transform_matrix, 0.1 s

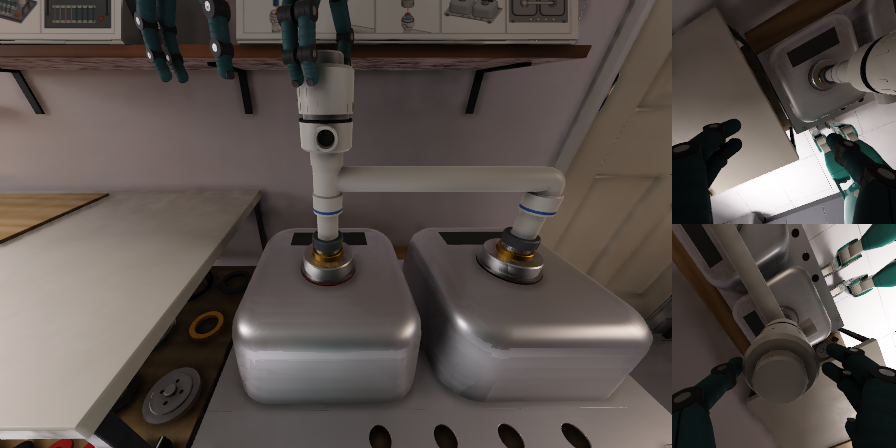R 556 13 290, -1 0 -100, -90 44 1, 86, tips 0 -52 145, 12 54 147, -12 50 147. L 551 181 298, 0 0 -100, -49 -87 0, 93, tips 0 56 146, 12 -55 147, -12 -55 146. Base. Head 0 30. Camera 198 0 266, 87 0 -50, 0 -100 0
right matrix: -0.440 -0.898 -0.009 0.556 -0.898 0.440 0.002 0.013 0.002 0.009 -1.000 0.290; gripper: 0.086; thumb: 0.000 -0.052 0.145; index: 0.012 0.054 0.147; middle: -0.012 0.050 0.147
left matrix: 0.873 -0.489 0.000 0.551 -0.489 -0.873 0.001 0.181 -0.001 -0.001 -1.000 0.298; gripper: 0.093; thumb: 0.000 0.056 0.146; index: 0.012 -0.055 0.147; middle: -0.012 -0.055 0.146
base: 0.000 0.000 0.000
head: 0.000 0.522

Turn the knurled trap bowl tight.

right matrix: 0.015 -1.000 -0.009 0.556 -1.000 -0.015 -0.002 0.014 0.002 0.009 -1.000 0.289; gripper: 0.085; index: 0.012 0.051 0.147
left matrix: 0.872 -0.489 0.000 0.551 -0.489 -0.872 0.001 0.182 -0.001 -0.001 -1.000 0.297; index: 0.012 -0.054 0.147; middle: -0.012 -0.054 0.146
